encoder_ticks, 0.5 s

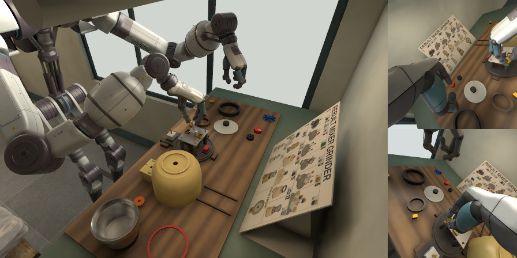R joints 65 20 -55 110 30 -88 38, 663 86 131, 0 -1 -100, 90 43 0, 5, tips 21 45 154, 33 70 155, 9 72 156. L joints 53 39 -15 102 54 -87 -5, 740 303 197, 0 0 -100, -87 50 1, 13, tips 24 -35 133, 26 -82 136, 9 -55 92. Torso joints 518. Base. Camera 1026 -508 629, -40 67 -62, 87 50 -2
2784,2279,1422,3300,2391,1052,2476,5,21,45,154,33,70,155,9,72,156,2655,2489,1878,3212,2666,1053,1989,13,24,-35,133,26,-82,136,9,-55,92,518,0,0,2048

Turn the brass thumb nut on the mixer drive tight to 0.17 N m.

2860,2314,1415,3150,2866,1192,1792,5,21,45,153,33,71,155,9,71,156,2654,2489,1877,3211,2666,1054,1988,14,24,-34,133,26,-83,135,9,-55,93,518,0,0,2048
